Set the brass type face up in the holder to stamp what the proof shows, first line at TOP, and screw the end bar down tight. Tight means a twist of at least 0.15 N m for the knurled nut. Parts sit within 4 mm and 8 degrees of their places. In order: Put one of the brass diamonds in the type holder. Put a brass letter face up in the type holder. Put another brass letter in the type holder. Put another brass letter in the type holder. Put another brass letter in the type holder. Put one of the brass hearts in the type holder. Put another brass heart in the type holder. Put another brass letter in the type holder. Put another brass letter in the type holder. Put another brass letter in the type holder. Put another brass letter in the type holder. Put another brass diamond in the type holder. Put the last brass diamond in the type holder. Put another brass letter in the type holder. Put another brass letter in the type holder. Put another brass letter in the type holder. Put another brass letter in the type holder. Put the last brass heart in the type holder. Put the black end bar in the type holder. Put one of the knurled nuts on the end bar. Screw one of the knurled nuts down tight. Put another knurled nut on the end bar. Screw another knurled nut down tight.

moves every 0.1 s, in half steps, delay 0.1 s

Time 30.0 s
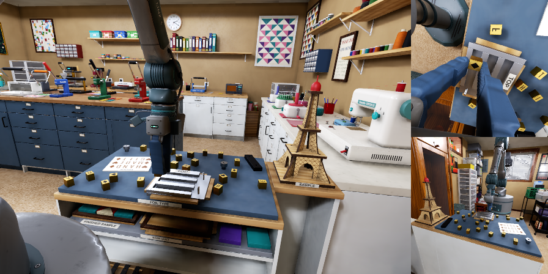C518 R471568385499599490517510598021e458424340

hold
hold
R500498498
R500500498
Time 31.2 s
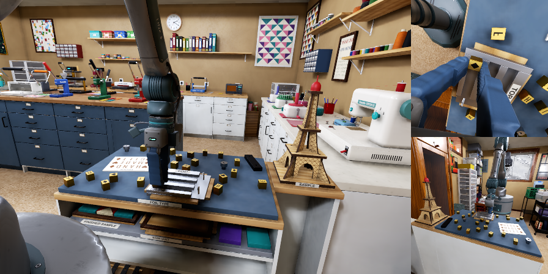C518 R470576385498599490516510598021e458428346

R496504501508500499500
R496506499510500498500
R496504499508500499500
hold
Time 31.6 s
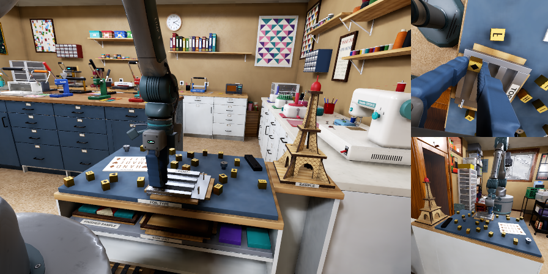C518 R470576385499600495516505599021e458428345

hold
hold
R500490498
R500478498
R501474496496500501500
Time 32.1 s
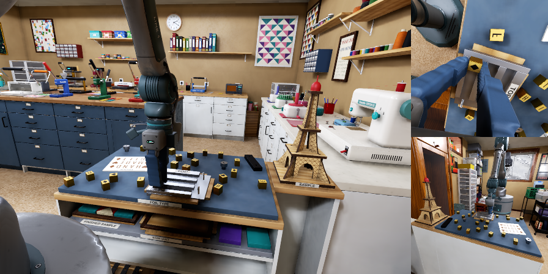C518 R470575385499600496516504599021e458427344

R503478495492500501500
R504484497492500501500
R504486497494500501500
hold
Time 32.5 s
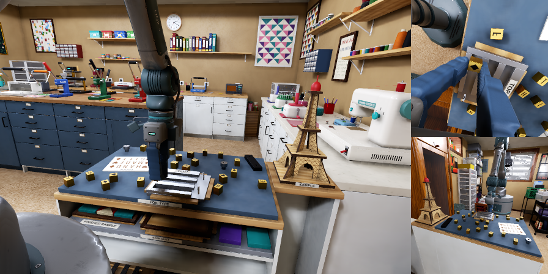C518 R470571385498600491516509598021e458426342

hold
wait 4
R502498500
hold
hold
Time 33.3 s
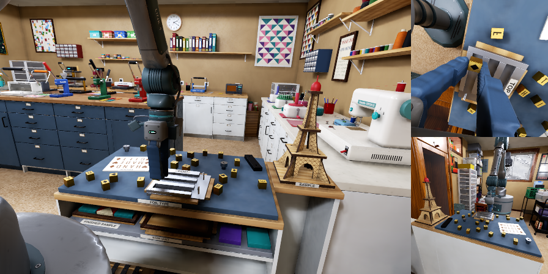C518 R470571385498600490516510598021e458426342

hold
R491486518502500500500
R478478542504500499500
R465480569508500499500
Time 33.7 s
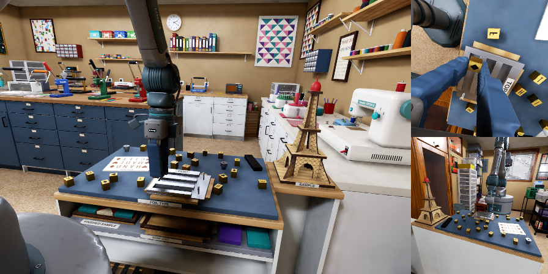C518 R469570388498600491516509598021e457426342

R457492582510500498500
R458502580510500498500
R466508566508500499500
R477514546506500499500
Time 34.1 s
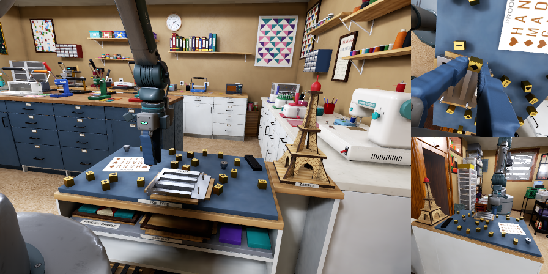C518 R461569404500600497516503599021e452428347

R486522529506500499500
R494532511
R498538500
R500532498
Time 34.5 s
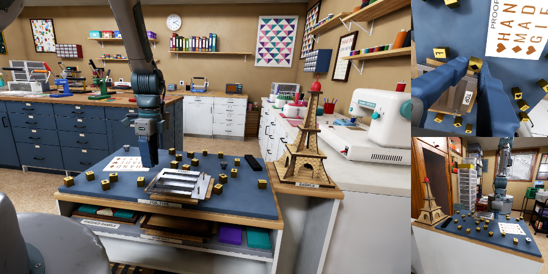C518 R458575410501600499516500599021e450433353

R502522498
R502510498
R501504496500500502505
hold
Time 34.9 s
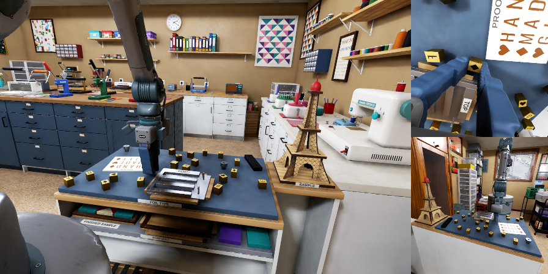C518 R458580410501600500516500599021e451436356

hold
hold
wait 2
R500486500
R500474500
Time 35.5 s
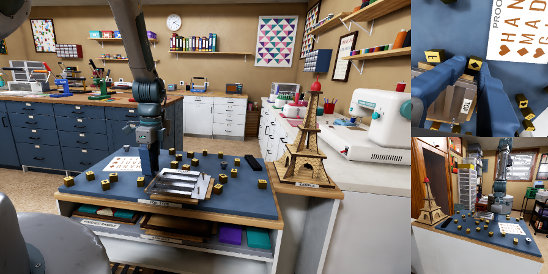C518 R458580410500600500516500599026e451436356

R500462500
R500460500500500500503
R502472500
hold
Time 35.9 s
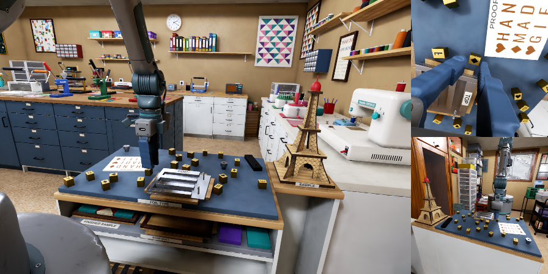C518 R458573410500600500516500599026e451433353

hold
R500498500
hold
hold
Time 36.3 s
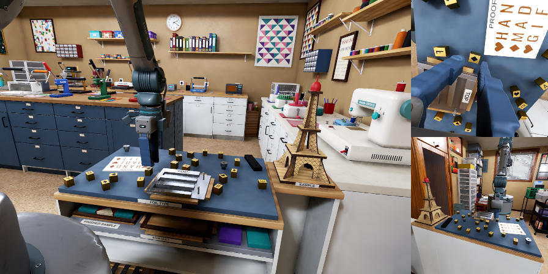C518 R458572411500600500516500599029e451433352

hold
R499506496502498500500
R499518496
R499530496500498500500
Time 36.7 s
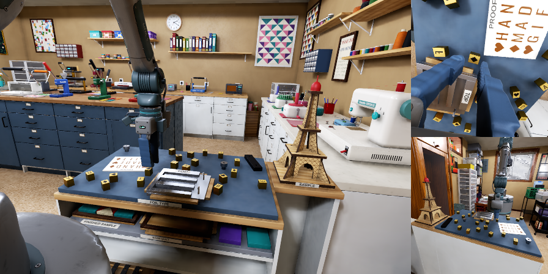C518 R458574411500600500515500599029e451433352

R500536498500500500497
R499526494500500500500
R499510492
hold
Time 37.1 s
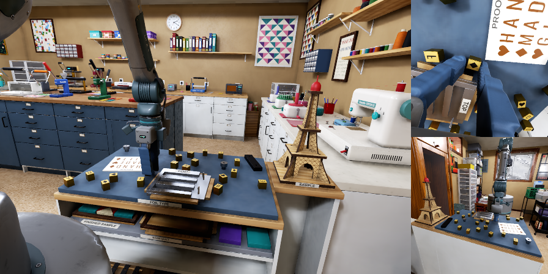C518 R458580410500600500515500599026e451436356

hold
hold
R502498498500500500493
hold
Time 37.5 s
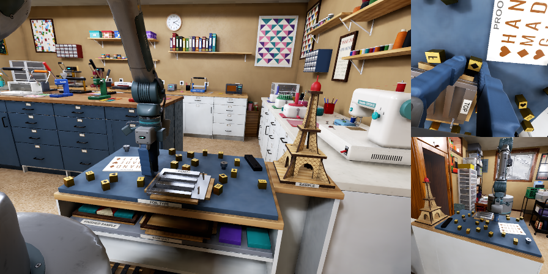C518 R458580410500600500515500599022e451436356

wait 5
R500488498
R500478498
R500462498
R503448493
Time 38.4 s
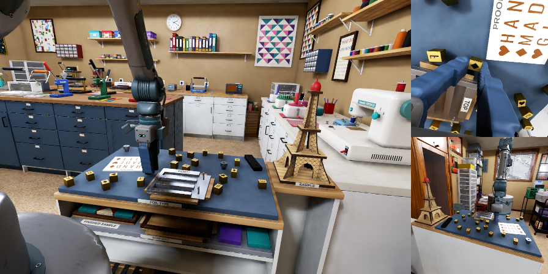C518 R458578410500600500515500599021e451435355

R511442478498500500500
R522448456494500501500
R534466430492500501500
R543486413490502501500
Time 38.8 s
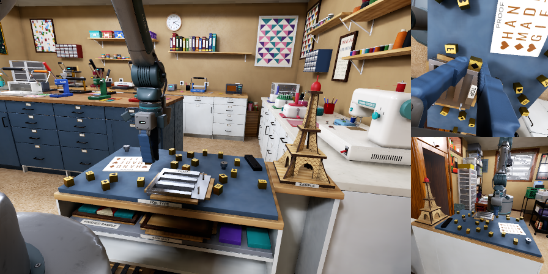C518 R460568405500600498515502599021e451428347

R542502415490502501500
R534510430490500502500
R522516450
R515520469496500499500
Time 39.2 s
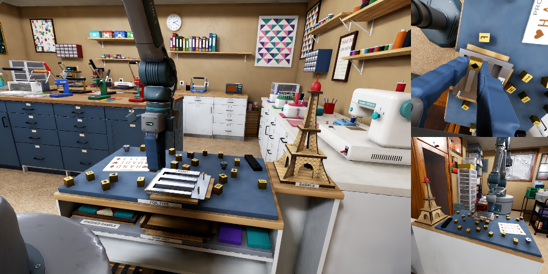C518 R468567389498600492515508598021e456424341

R507514483
hold
hold
hold
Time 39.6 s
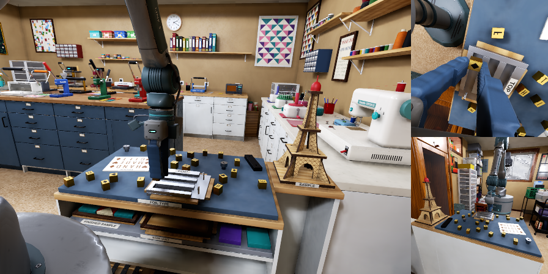C518 R470570385499599490515510598021e458425342

R498512500
R498526500
R498526500
R498514498
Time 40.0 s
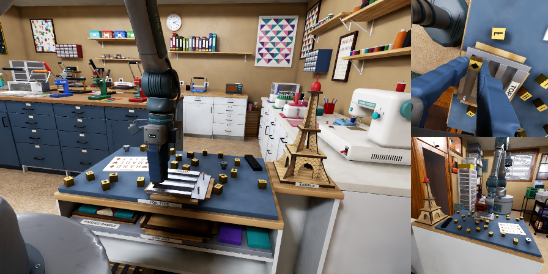C518 R470574385499599490515510598021e458427344

R498506498
R498502500502500500500
R496504501508500499500
R494506499512500498500
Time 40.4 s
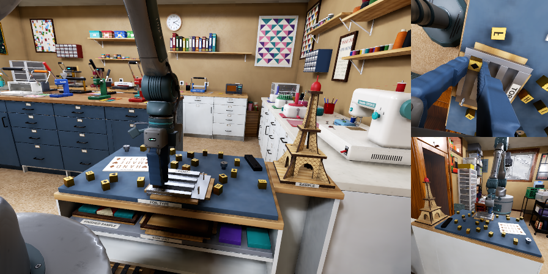C518 R470576385499600491515509598021e458428346

hold
hold
hold
R498498498500500502503
hold
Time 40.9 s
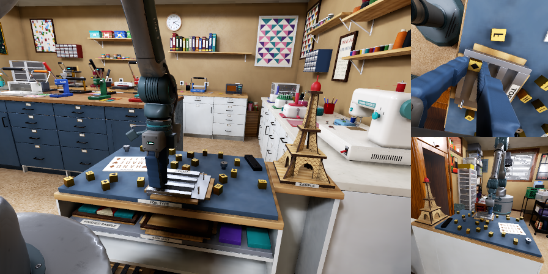C518 R470577385500600495515505599021e458428345

hold
hold
hold
hold
